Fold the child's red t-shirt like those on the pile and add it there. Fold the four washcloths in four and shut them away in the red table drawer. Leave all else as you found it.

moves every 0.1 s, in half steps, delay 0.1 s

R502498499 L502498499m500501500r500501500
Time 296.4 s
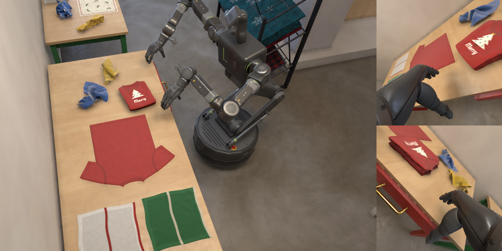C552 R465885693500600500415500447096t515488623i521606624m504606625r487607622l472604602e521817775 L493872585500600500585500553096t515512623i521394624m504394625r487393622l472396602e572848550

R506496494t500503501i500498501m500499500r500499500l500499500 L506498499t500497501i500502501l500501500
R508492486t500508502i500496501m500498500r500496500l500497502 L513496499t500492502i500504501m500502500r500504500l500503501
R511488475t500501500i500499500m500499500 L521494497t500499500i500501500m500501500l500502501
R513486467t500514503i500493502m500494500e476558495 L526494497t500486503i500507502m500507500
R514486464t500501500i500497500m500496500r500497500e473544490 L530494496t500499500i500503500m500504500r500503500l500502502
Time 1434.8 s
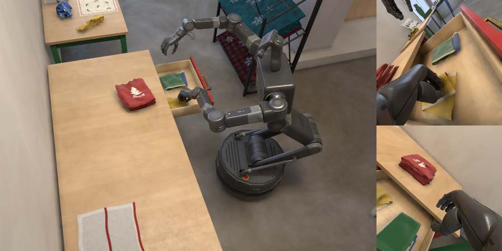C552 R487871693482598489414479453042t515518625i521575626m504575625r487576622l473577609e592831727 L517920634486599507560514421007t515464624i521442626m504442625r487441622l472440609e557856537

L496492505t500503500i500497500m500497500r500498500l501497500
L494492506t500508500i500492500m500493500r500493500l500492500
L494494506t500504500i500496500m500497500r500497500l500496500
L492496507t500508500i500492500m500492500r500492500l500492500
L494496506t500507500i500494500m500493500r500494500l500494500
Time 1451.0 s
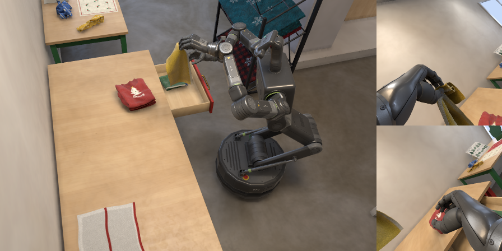C552 R520844644435507424424486564027t515525625i521567626m504567625r488568622l473570609e605850733 L506776594424561521559579483003t514458622i521441625m504441625r487446622l473444609e579792507

hold
hold
hold
hold
hold
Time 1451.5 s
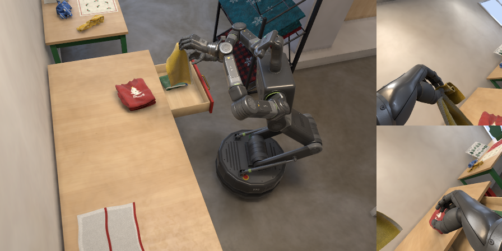C552 R520844644435507424424486564027t515525625i521567626m504567625r488568622l473570609e605850733 L506776594424561521559579483003t514458622i521441625m504441625r487446622l473444609e579792507

hold
hold
hold
hold
hold
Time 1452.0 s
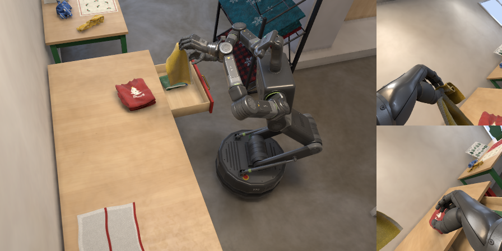C552 R520844644435507424424486564027t515525625i521567626m504567625r488568622l473570609e605850733 L506776594424561521559579483003t514458622i521441625m504441625r487446622l473444609e579792507

hold
hold
hold
R502496492e495512496 L502496492500504500500
R501494486500498500500e490518492 L502496483500510500500
R499490478e482522489 L499496470500516500500
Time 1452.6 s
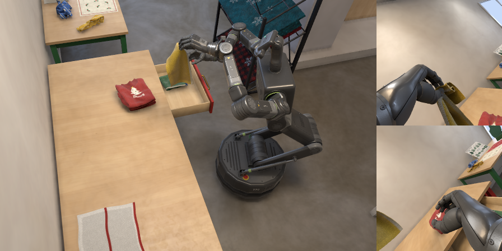C552 R520844644435507424424486564027t515525625i521567626m504567625r488568622l473570609e605851732 L506776594424561522559579483003t514458622i521441625m504441625r487446622l473444609e579792506

R498488473502496499500e479518487 L498496464500520500500
R497488471502496499500e475520485 L497494463500522500500
R496490470502496499500e474520483 L497494463500522500500
R496490470500496500500e472524479 L498494464500522500500
R496490470500496500500e472520479 L499494466500522500500
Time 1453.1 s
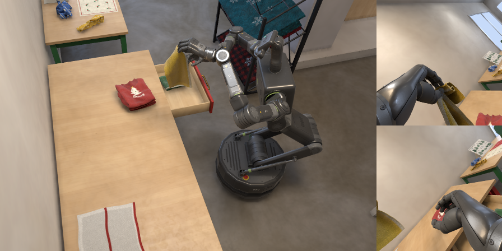C552 R519842638437508423422486561027t515525625i521567626m504567625r488568622l473570609e600856729 L505775586429562533556579473003t515458622i521441625m504441625r487446622l473444609e582798497

R496490470500496500500 L497496467502524499500
R495488468502496499500 L497494467503524501500e514516476
R496488465502496499500 L498494469501522502500e513514479
R496490465500496500500 L499494470500522500500e504520484
R495490468500496500500 L497496471500522500500m500504498
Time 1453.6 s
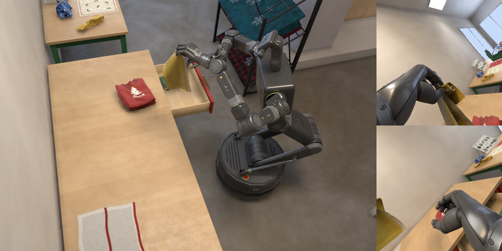C552 R518840629440509420420486558027t515525625i521567626m504567625r488568622l473570609e591859723 L504774578437561548549579463002t515458622i521441625m504441625r487446622l473444609e585803490

R494490469500496500500 L497496474500522500500
R494490466502496499500 L497496474500522500500
R494490466502496499500 L498496476500522500500
R494490466502496499500 L498496476500524500500
R494490466500496500500 L500496479501524502500
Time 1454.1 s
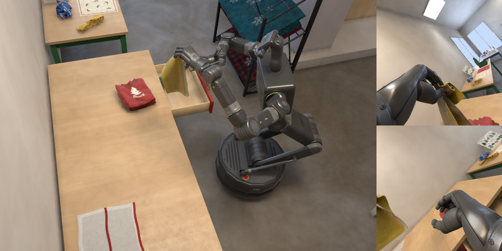C552 R516838622443510419418486556027t515525625i521567626m504567625r488568622l473570609e585861718 L503774573446562558543579455002t516458622i521441625m504441625r487446622l473444609e583809489

R495490464500496500500 L501496481501524502500
R493492465500496500500e470500473 L499496482498522501500
R493492465500494500500e471496475 L497496483498518501500
R494490466500494500500t500501500r500499500 L498496485500514500500
R493492465500494500500 L499498487500510500500i500510497
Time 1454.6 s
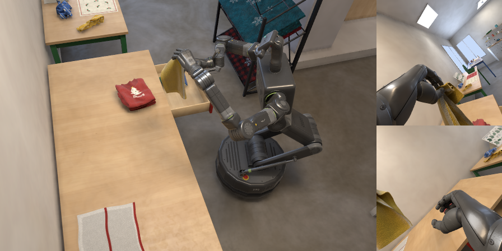C552 R514836612447510416416487552027t515525625i521567626m504567625r488568622l473570609e577861710 L503773568459561567532579448002t516458622i521441625m504441625r487446622l473444609e577815493

R492490463501492502500 L501494486500508500500
R490492464500492500500 L502496487500508500500
R490490464500492500500l500499500 L502496487500508500500
R491490461500492500500e477494472 L500498488500506500500
R491490461500492500500e477492472 L500496488500506500500
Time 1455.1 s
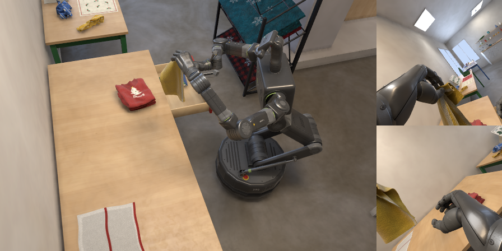C552 R512835604451510413413487547026t515526625i521567626m504567625r488567622l473570609e572862705 L502773565463561570529579446002t516459622i521441625m504442625r487446622l473444609e575816494

R489492462500494500500e478494471 L500496488500506500500
R488494460500494500500e477498469 L501496490500508500500
R488492460500492500500e479496468 L499496491500508500500
R489492458500492500500t500501500i500499500m500499500e479496468 L500498493498506501500
R489490458500492500500e481494467 L500496493498506501500t500489496
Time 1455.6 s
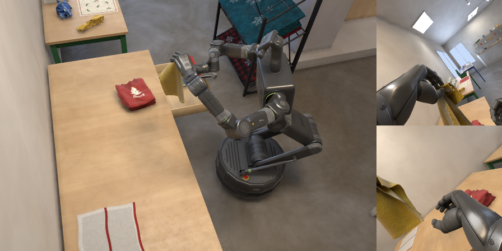C552 R509833594457511410410487542026t515526625i521567626m504567625r488567622l473569609e567860698 L502773562467561572526579444002t517459622i521441625m504442625r487446622l473444609e574816496

R489492458501492502500e481496467 L503496494500506500500
R487492459500492500500e481496467 L501496495500508500500
R487494459500494500500e483496466 L502496496500506500500m500504499
R490492467500494500500e486494471 L501496497500506500500
R495494475e491496480 L503496498500504500500
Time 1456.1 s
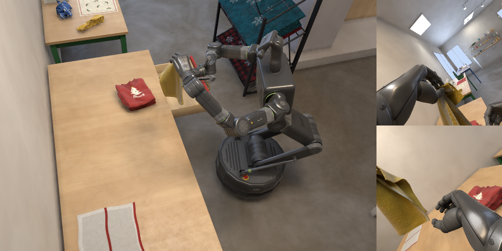C552 R505832582463511408407486535024t516527625i521566626m504567625r488567622l473569609e561859688 L502773560472562574522579443002t517459623i521441625m504442625r487446622l473444609e572815498

Re494498490 Lt500488496r500501500l500501500
R501496497 Li499510497
R501498502 L502498503m501504498
Lt500488495
Li499511496m501505498r500501500l500501500
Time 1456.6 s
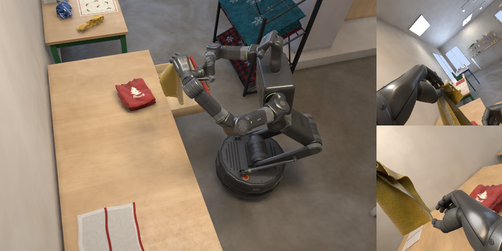C552 R504831579464511407407486534024t516527625i521566626m504567625r488567622l473569609e561858687 L502773560473562574521579442002t516458623i521441626m504442625r487447622l472445609e572815499

Lt500487495
hold
R503498505 L503498505
hold
L503498505
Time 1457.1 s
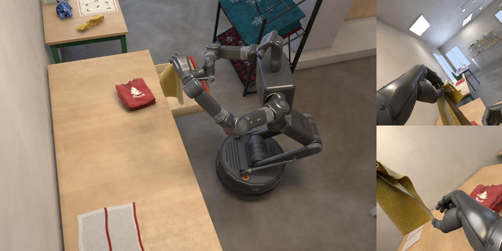C552 R504832580464511407407486534024t516527625i521566626m504567625r488567622l473569609e561858687 L502773560473562574522579442001t516458623i521441626m504443625r487448622l472446609e572815499

hold
hold
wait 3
R499498498
R494498494
R488498488
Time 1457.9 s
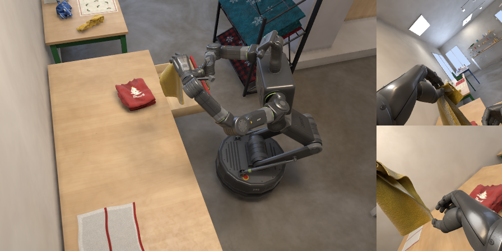C552 R504832579464511407407486534024t516527625i521566626m504567625r488567622l473569609e561858686 L502773560473562574522579442001t516458623i521441626m504443625r487448622l472446609e572815499

R488498484
R487498482
R487498482
R489500481
R491500480
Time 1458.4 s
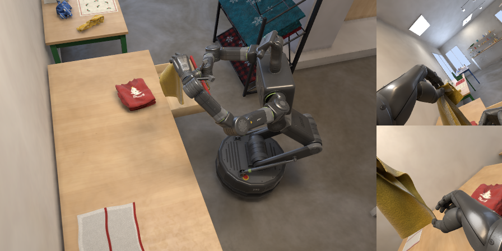C552 R500832575465511407407486534024t516527625i521566626m504567625r488567622l473569609e559858682 L502773560473562574522579442001t516458623i521441626m504443625r487448622l472446609e572815499

R492500479e492496479
R492500479e492496479
R494500478e494498478
R494500478e495502475
R496498481e495500480
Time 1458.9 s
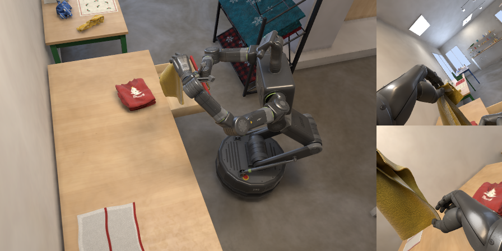C552 R498833569465511407407486534024t516527625i521566626m504567625r488567622l473569609e557858676 L502773560473562574522579442001t516458623i521441626m504443625r487448622l472446609e572815499

R499500487
R501498495
hold
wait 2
Rt499503500i500498500m500497500r500497500l500497500
Rt500506498i500497499m500499499
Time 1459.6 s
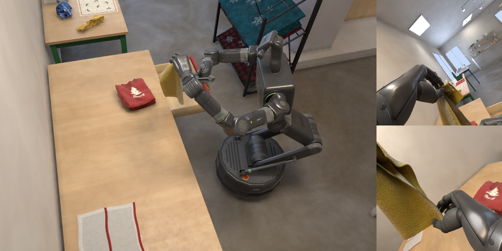C552 R497833567464511407407486534024t516527625i521566626m504566625r488567622l473569609e557858674 L502773560473562574522579442001t516458623i521441626m504443625r487448622l472446609e572815499

Rt500503500i500497500m500498500r500498500l500498500
Rt500503499r500495500l500495500
Rt500508498i500495499m500498500r500494500l500495500
Rt500501500i500498500m500497500r500498500l500498500
Rt500505499i500496499m500499500r500497500l500497500
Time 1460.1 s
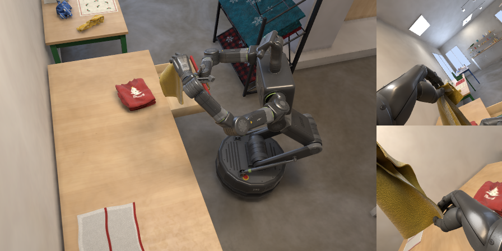C552 R497833567464511407407486534012t515535623i521561625m504564625r488560622l473563609e557858674 L502773560473562574522579442001t516458623i521441626m504443625r487448622l472446609e572815499

Rt500496501i500501500m500499500r500502500l500501500
Rt500502500i500498500r500497500l500497500
Rt501507498i500496499m500497499r500497500l500497500
Rt500499500i500501500m500499500r500499500l500499500
Rt500505499i500498500m500498500r500497500l500498500
Rt501510496i500495498m500497499l500498500
Rt502517494i499491497m500495498
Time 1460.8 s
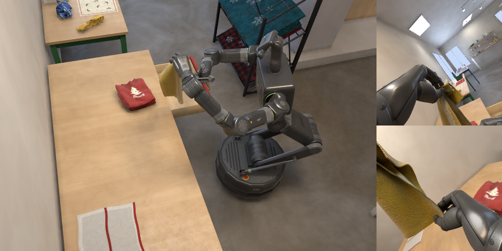C552 R497833567464511407407486534006t516539623i521558625m504560625r488557622l473560609e557858674 L502773560473562574522579442001t516458623i521441626m504443625r487448622l472446609e572815499

Ri499492497l500498500
hold
Rt502512495m500498500r500499500
Ri500491497l500499500
Rr500499500
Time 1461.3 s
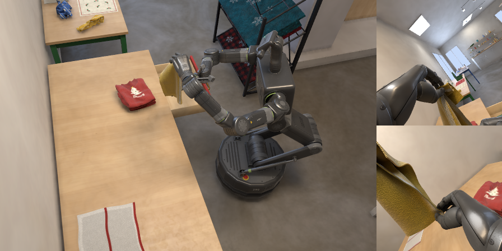C552 R497833567464511407407486534000t516544621i520557624m504556623r488555622l473557609e557858674 L502773560473562574522579442001t516458623i521441626m504443625r487448622l472446609e572815499

Rt502512495i500490497m500498499r500499500l500499500
Rr500499500l500499500
Rt501513495r500499500
Rm500498500r500499500l500499500
hold
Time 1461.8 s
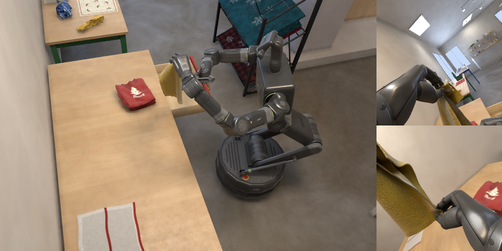C552 R497833567464511407407486534000t516544622i521557625m504556623r488554622l473556609e557858674 L502773560473562574522579442001t516458623i521441626m504443625r487448622l472446609e572815499

Ri499489496m500497499r500499500l500499500
Rt501514494r500499500l500499500
hold
hold
R501496509505500504500 L502502496
R501496518510500506500 L503506489501498502500
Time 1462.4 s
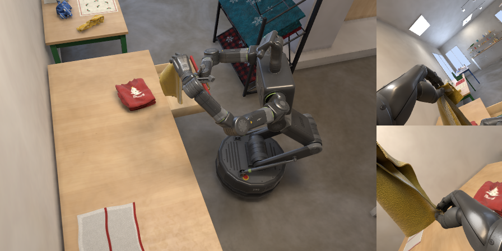C552 R497833567464511407407486534000t516544622i520557625m504555624r488553622l473554609e557858674 L502773560473562574522579442001t516458623i521441626m504443625r487448622l472446609e572815499

R500492528518500511500 L504512479
R501490534523500512500 L504516475501498502500
R501488537527500514500e501454541 L503520473500498500500e513514479
R499486538529500513500 L501522474502496499500
R499484538530500515500 L504522475
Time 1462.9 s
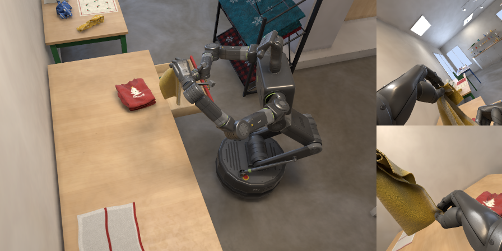C552 R497832573463522410409474531000t516544622i520557625m504555624r488552622l473554609e557852681 L501777555471561574522579443001t516458623i521441626m504443625r487448622l472446609e574818495

R501482537529500513500 L503522477501498502500
R501482534527500514500 L502524480501498502500
R503478533527500514500 L502526483501496502500
R502478531527500514500 L502528487
R502476531530500515500e511448526 L503528489501498502500
